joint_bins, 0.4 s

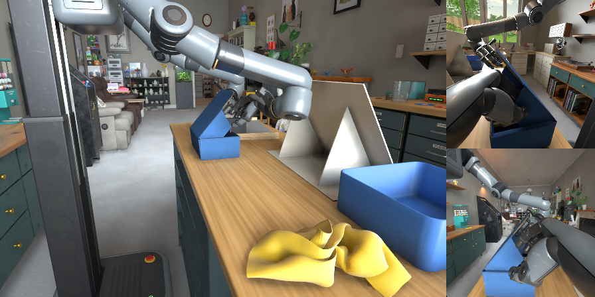R joints 32 27 -13 41 104 -109 -71, 454 -208 948, -61 51 -61, 26 85 46, 37, tips 17 20 123, 26 73 124, 6 73 125, -15 74 121. L joints 38 19 -39 52 105 -93 -61, 431 46 919, -70 -21 -69, -3 97 -26, 0, tips 17 -40 124, 24 -54 125, 6 -53 124, -14 -43 56. Torso joints 843. Base. Camera 194 -1040 1096, 25 93 -27, 97 -26 -1

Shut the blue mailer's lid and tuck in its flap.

73 161 135 242 131 180 179 208 128 111 128 130 145 128 128 145 128 126 145 128 129 127 128 125 128 127 127 0 128 128 128 128 128 128 128 128 128 128 128 128 128 128 128 128
